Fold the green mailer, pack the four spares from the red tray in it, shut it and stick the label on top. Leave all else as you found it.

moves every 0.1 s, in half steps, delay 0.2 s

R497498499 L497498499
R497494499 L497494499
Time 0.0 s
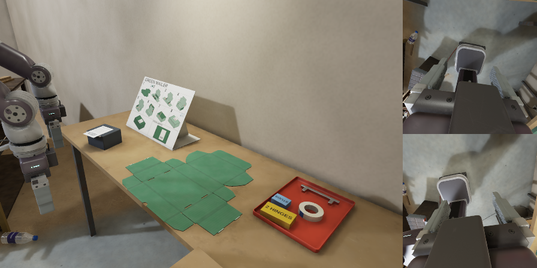C524 R408606381499600499560500420094e357509360 L377606459499600500560500420094e319515441

R497484499e500486500 L497484499e500486500
R498472501e503470501 L500470500e500470500
R498458501e501458502 L500458500e500458500
R497448499e496456498 L497450499e497456499
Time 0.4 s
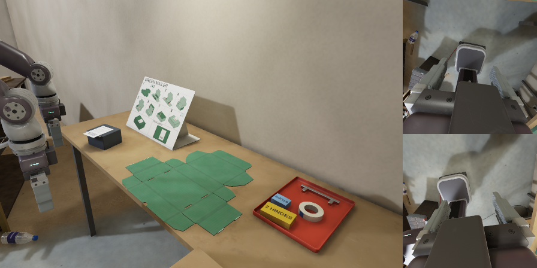C524 R408603381499600499560500420094e356506360 L377603459499600500560500420094e319512441

R499444498e493456497 L497444499e495452499
R499450498e497456499 L497450499e497454499
R497456499e500456500 L497456499e500458500
R498458501e500458500 L497458499e500458500
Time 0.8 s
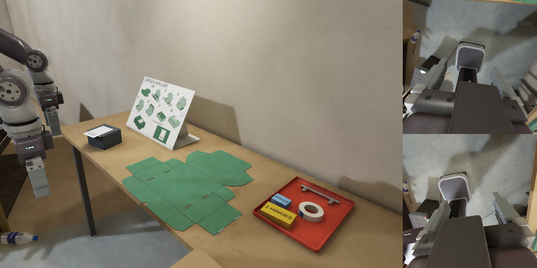C524 R408592381499600499560500420094e356497359 L377592459499600500560500420094e319503440

R498456501e500458500 L497458499e500458500
R497458499e500458500 L497458499e500460500
R497456499e500458500 L500456500e500458500
R497456499e500458500 L500456500e500458500
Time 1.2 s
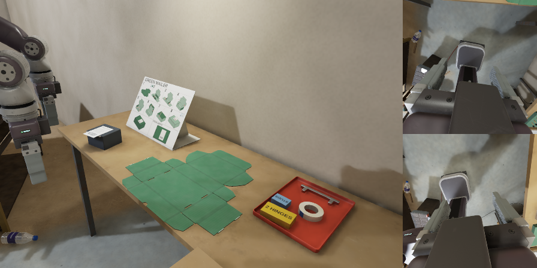C524 R408583381499600499560500420094e356488360 L377584459499600500560500420094e319494440

R497456499e500456500 L497458499e500458500
R497458499e503456501 L497458499e500458500
R499464498e505458501 L497462499e503458501
R499474498e507466503 L497474499e505466501
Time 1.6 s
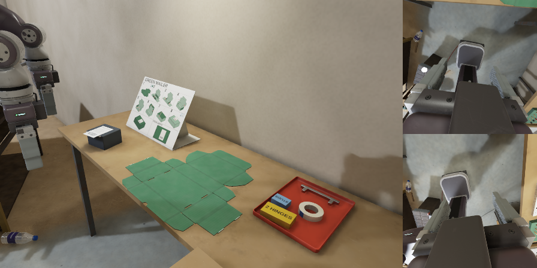C524 R408575381499600499560500420094e356479360 L377575459499600500560500420094e319485440

L497490499
R498498501
hold
hold
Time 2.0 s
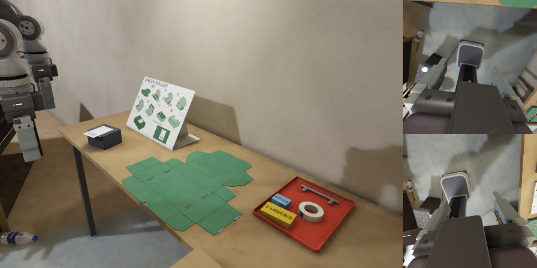C524 R408572381499600499560500420094e357475360 L377572459499600500560500420094e319481441

hold
hold
B504496501
B511490503
B520483505
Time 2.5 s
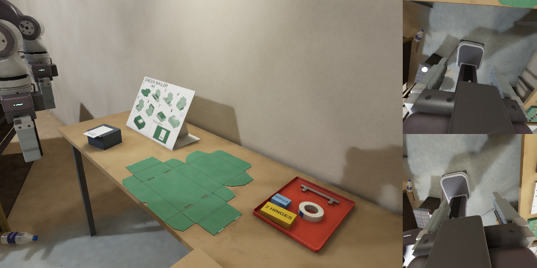C524 R408572381499600499560500420094e357475360 L377572459499600500560500420094e320481440

B527477507
R509502499 B534471509
B540465511
B545461512
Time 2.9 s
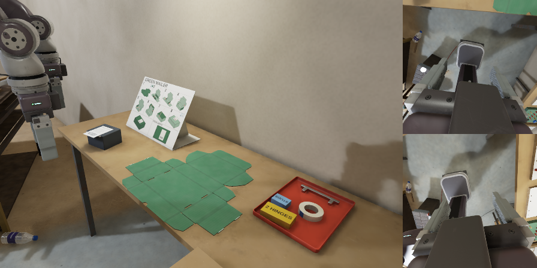C524 R422571382500600499561500421094e371475360 L389572459499600500562500421094e333481440

B548458513
B552456513
B553455514
B553455514
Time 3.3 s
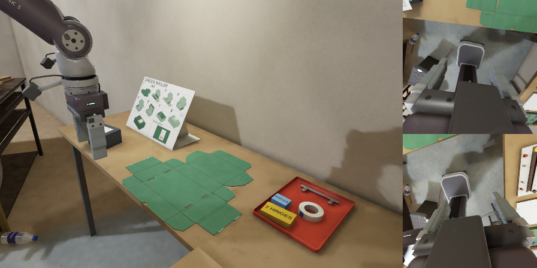C524 R449571385499600499564500423094e399475361 L413572461499600500565500424094e357481439

B553454514
B551456513
B548459513
B543463512
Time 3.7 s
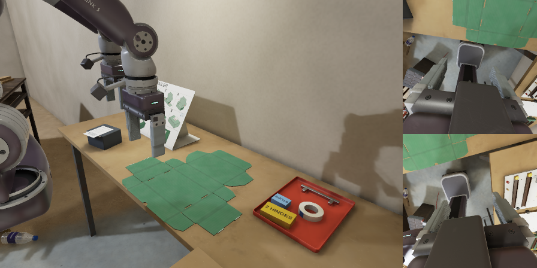C524 R478572389499600499567500426094e429475363 L439572463499600499568500426094e384481440

B539466510
B532472508
B525479507
B518485505
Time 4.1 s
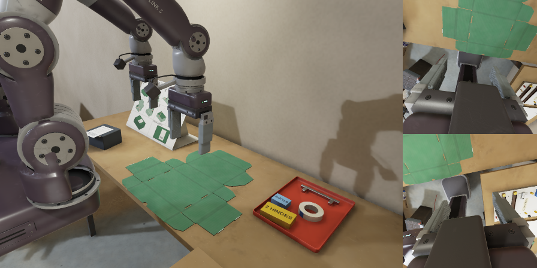C524 R501572393499600499570500428094e451475365 L459572466499600499570500428094e404481440

B510491503
hold
hold
hold
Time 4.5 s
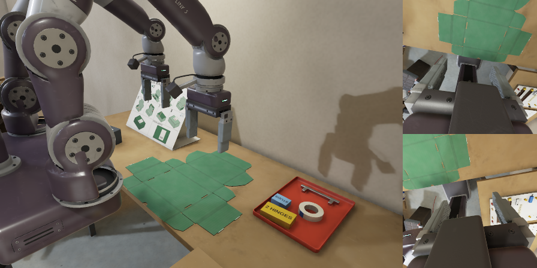C524 R507572395499600499570500429094e458475366 L465572467499600499571500429094e410480441

hold
hold
hold
hold
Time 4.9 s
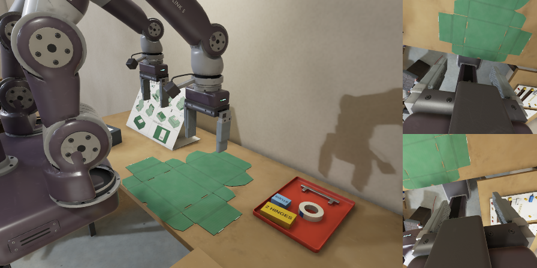C524 R506572394499600499570500429094e458475366 L464572467499600499571500429094e410481441

hold
R514540524500500500488 L493540527500500500488
R532584551500500500477 L490582557500500500477
R546604566 L491604575
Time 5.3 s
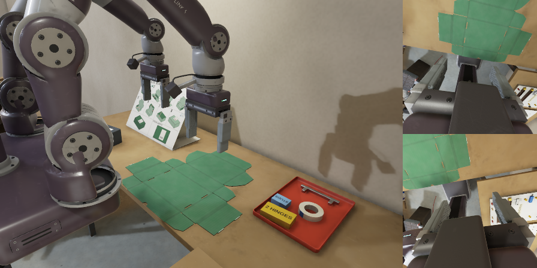C524 R507574396499600499570500429089e461476368 L464574469499600500571500429092e411482443

R547606567502500499488 L492606577502500499488
R542604563 L489604572
R540602560502500496488 L485602569502500499488
R540600560 L485600569
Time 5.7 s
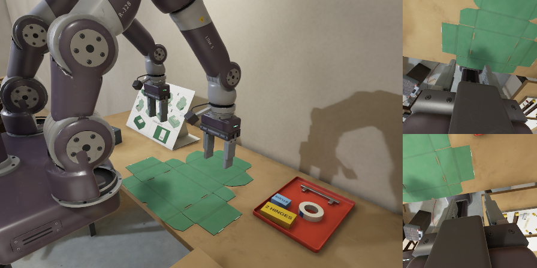C524 R517597410498600499570500429059e481487384 L462597484499600499571500429059e421492455

R541602562502500496489 L486602571502502499489
R542602563 L487604573
R542604563503500498488 L487604573503500498488
R542602563 L488602570
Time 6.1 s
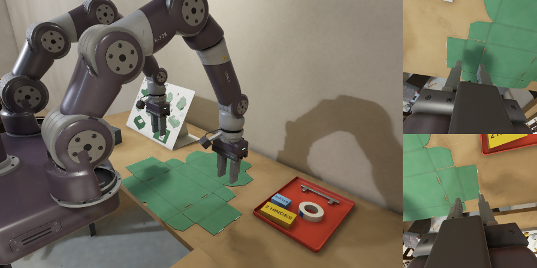C524 R526618422499600499570500429036e495505398 L460618499499600499570500429036e427507469

R539596558 L488594565
R524560537 L490560541
R510522513 L495522515
hold
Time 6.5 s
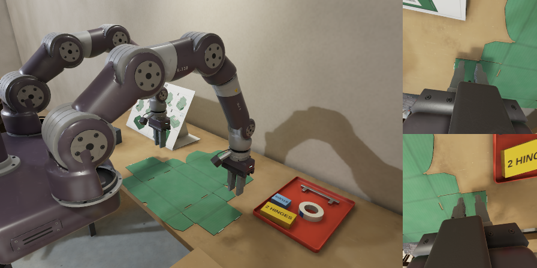C524 R534637434499600499570500429024e502524407 L458637512499600499570500429024e429523480

R498496497
hold
hold
R515522510 L513526506
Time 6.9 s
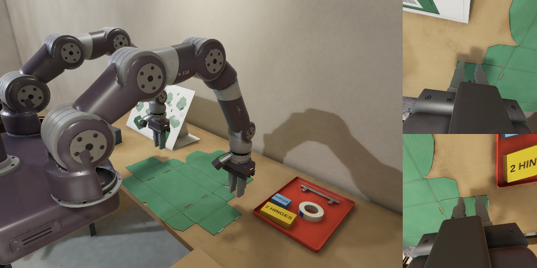C524 R534637434500600500570500429024e503524407 L458637511500600500570500429024e430524480

R527542514 L524550509
R522554513 L522560506
R507548508 L514552501
R495534503 L506536494
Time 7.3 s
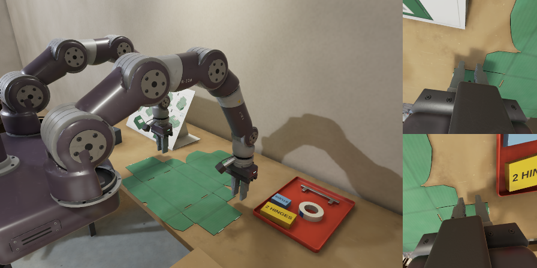C524 R538644436500600500570500429024e505532409 L462646513499600500570500429024e433532482

R492520502 L501520495
R492510502 L501510495
R493506504 L505506492
R489506509500502500500 L508506490
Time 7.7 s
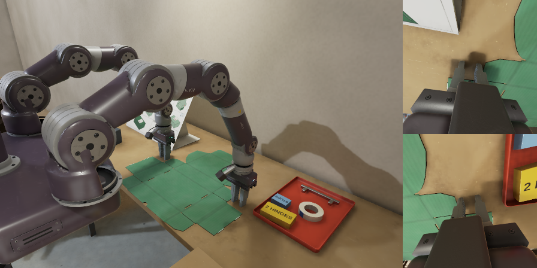C524 R538649437500600500570500429024e506537410 L463651512500600500570500429023e434537482

R487506510 L511508487
R489506509 L510508489
hold
hold
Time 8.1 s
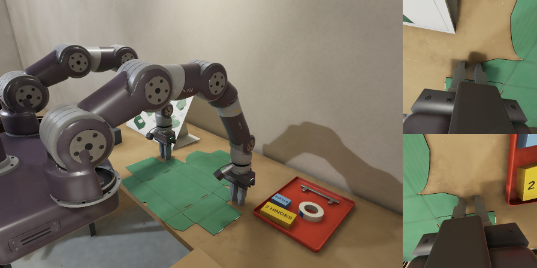C524 R536649438501600500570499429023e505537411 L464651511500600500570500429022e435538481

hold
R495504503 L505504492
R493500504 L507500491
R493494504 L507496491499500498500
R493488504 L505488492
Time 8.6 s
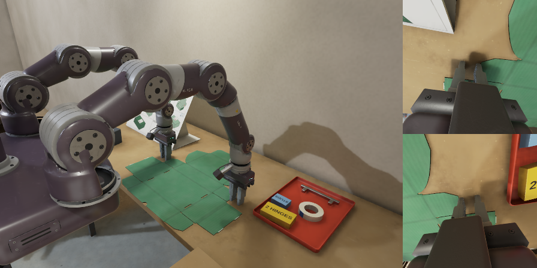C524 R536649439501600500570499429022e505537411 L464651511499600500570501429022e435537481

R493480504 L504478491
R490474506 L506472490
R486470508 L510470485
R484468512 L511470484
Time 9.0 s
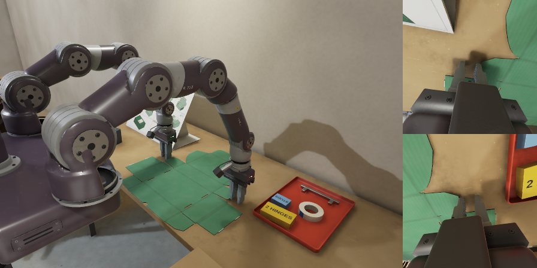C524 R536646439501600499570499428022e504534411 L465647511499600501570501429022e435534480

R480468517 L517468481
R480472517 L517472481
R495486503 L503486493
R511506487 L487504510
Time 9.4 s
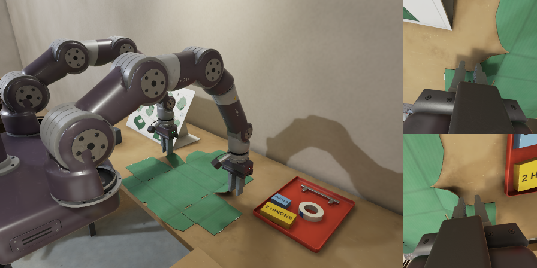C524 R534639441501600499570499428022e501528411 L467640508499600501570501429022e435529478

R521528476 L477526521
R522540475 L477540523
R510542485 L484542512
R498532497 L497534499
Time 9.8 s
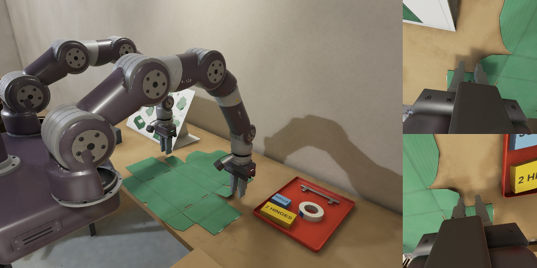C524 R537644438500600500570500428024e504532409 L463645512500600500570500429024e433533481

R488518507 L507518489
R483500515 L513500483
R480478517 L517476481
R480462517 L518462480
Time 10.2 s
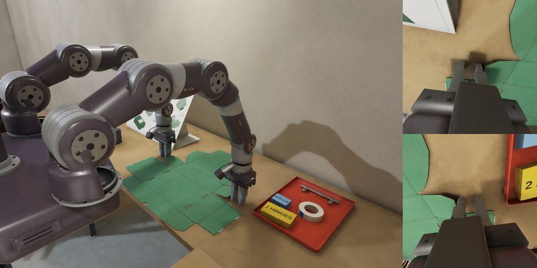C524 R536648439500600500570500428023e504536411 L464650511500600500570500429023e435536481

R476458522 L521460473
R471466526 L524466470
R467476531 L529476466
R463486536 L533488462
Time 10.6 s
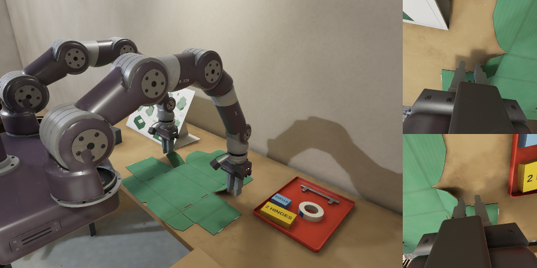C524 R532640443501600500570499429022e501529412 L468641507500600501570500429022e436529477

R461490540 L541490459
R456490540 L541490455
R449502544 L545502450
R449518547 L546518449
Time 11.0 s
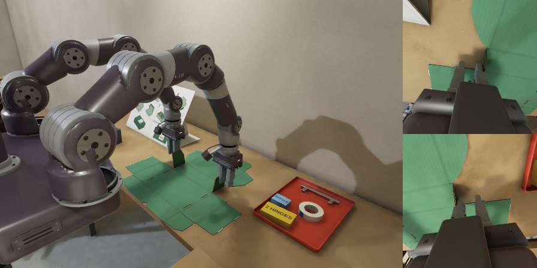C524 R524638451501600500570499428024e495528417 L476639499500600500570500429024e440528471

R458534539 L538534459
R471542526 L525540471
R483534515 L513534483
R491518505 L505518492
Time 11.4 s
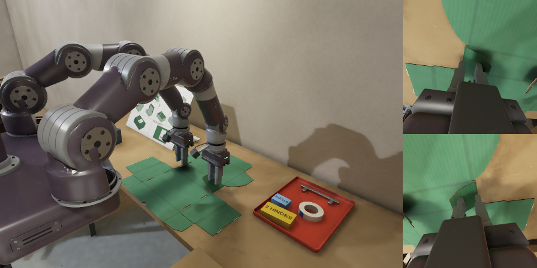C524 R516644459501600499570499428024e490534423 L484646490499600500570500429024e446535466

R501484497 L497486499
R509452488 L487452510
R532428467 L467428531
R548420444 L443420548
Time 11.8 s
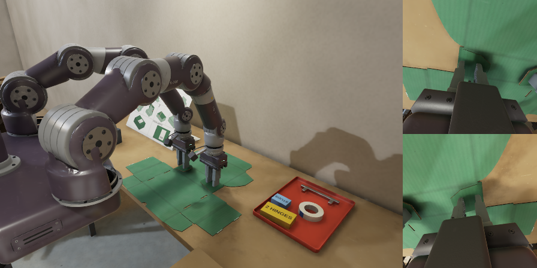C524 R516642459501600500570500428024e490532422 L484644491500600500570500429024e445533466

R544436422 L420438545
R532460406 L405462531
R525486397 L396486525
R524504395 L394502526
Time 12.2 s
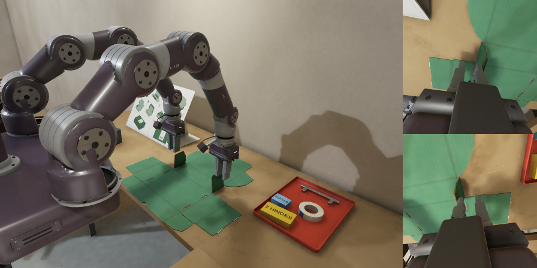C524 R525630444500600501570500428024e495519411 L470631499501600500570499428024e435519471

R525514394 L394514526
R525518394 L393518527
R524518392 L393520527
R522516401 L401516526
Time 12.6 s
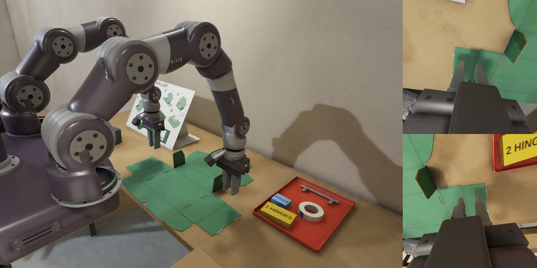C524 R530632423500600501570501428024e501516400 L448633505501600500570499428024e424516477

R515510435 L435510516
R505504474 L473504505
hold
R499500498
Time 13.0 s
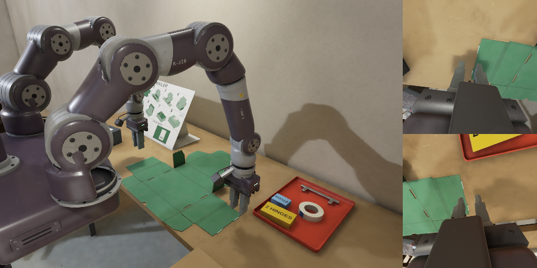C524 R533634409500600501570501428024e505516393 L435636508501600500570499429024e417516482

hold
hold
R496496498 L497496499
L497496499
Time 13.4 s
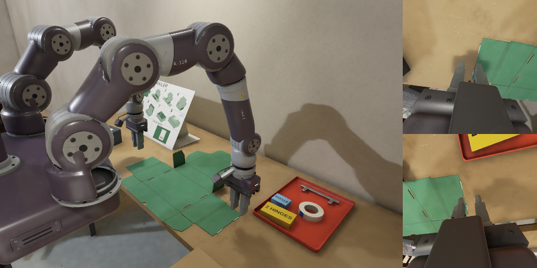C524 R533634409500600500570500428024e505516393 L435636508500600500570500428024e417516482

hold
hold
R495526480 L484528500
R493554465 L472556500500502500500
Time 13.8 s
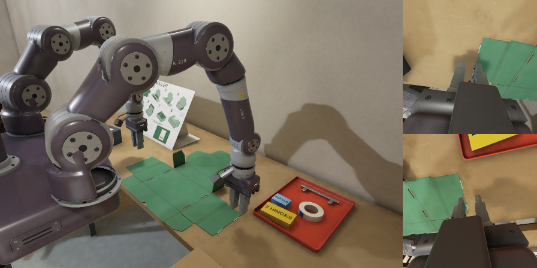C524 R533634409500600500570500428024e505515393 L435636508500600500570500429024e417516482

R492566470500502500500 L477564497
R495556487 L492554498
R495538496 L498538497
R496522500 L501522495
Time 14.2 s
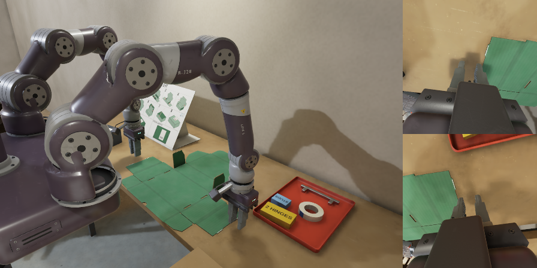C524 R532646404500600500569500428024e509524392 L431648508500600499569499428024e417525486

R493510504 L503510493
R491506505 L505506492
R491502508 L507504489
R489502509 L509504488
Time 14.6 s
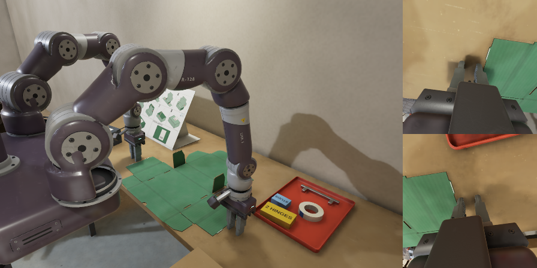C524 R531650405500600500569500428023e510527394 L431651507500600500569500428023e419528487

R491502508 L508504490
hold
hold
hold
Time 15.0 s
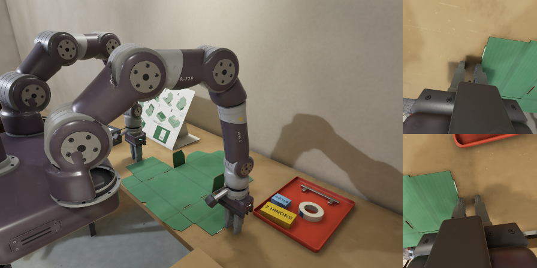C524 R530650406500600500569500428023e509527395 L433651506500600500569500428023e420528486

R495500503500500500500 L503502493
R493498504 L505500492
R493492504 L505494492
R495486503 L505486492
R493480504 L504478491
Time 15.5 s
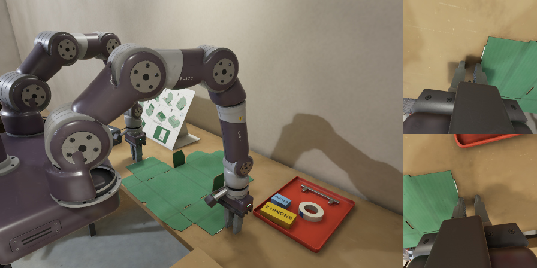C524 R530649406501600499569499428022e509527395 L433650506500600500569501428022e420527486

R490474506 L506474490
R486470508 L508472486499500498500
R486468511 L511468484
R481468516 L515468482
